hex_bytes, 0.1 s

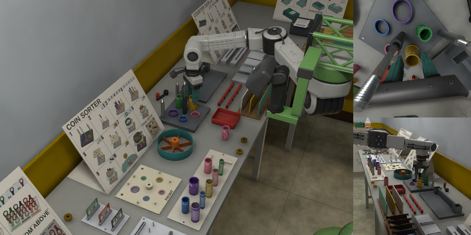R 61 1013 1433, 0 100 1, -42 -1 91, 43. Base. Camera 1098, -1 62 78, 100 1 0

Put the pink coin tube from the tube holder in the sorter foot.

7E872779880180181B8A9800800800
